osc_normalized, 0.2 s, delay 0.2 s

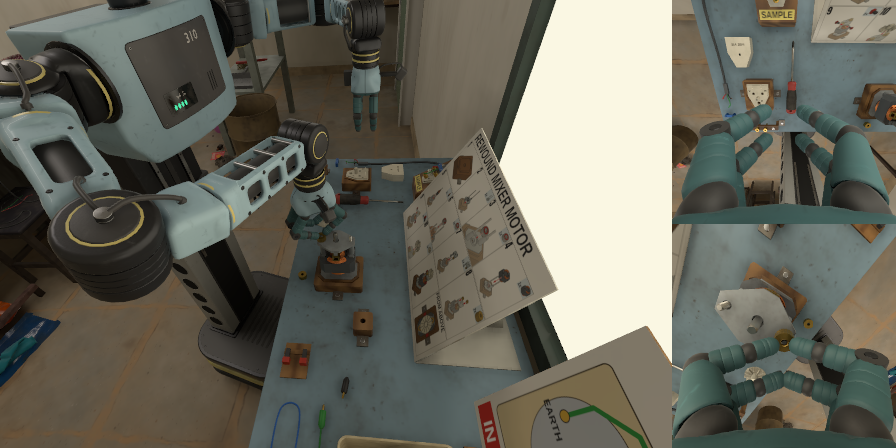R 381 -67 138, 0 -1 -100, -68 -73 0, 8, tips 19 -12 110, 19 12 110, -19 5 107, -19 -6 107. L 403 228 251, 0 0 -100, 25 -97 0, 25, tips 19 21 131, 19 -21 131, -19 -21 131, -19 21 131. Base. Camera 611 -478 619, -29 65 -70, 94 34 -7

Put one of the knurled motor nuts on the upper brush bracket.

[0.000, 0.000, 0.000, 0.000, 0.000, 0.000, 0.71, 0.000, -0.024, 0.000, 0.000, 0.027, 0.000, 0.000, 0.031, 0.000, 0.000, -0.031, 0.000, 0.000, 0.002, 0.000, 0.000, 0.000, 0.000, 0.55, 0.000, 0.000, 0.000, 0.000, 0.000, 0.000, 0.000, 0.000, 0.000, 0.000, 0.000, 0.000, 0.000, 0.000, 0.000]
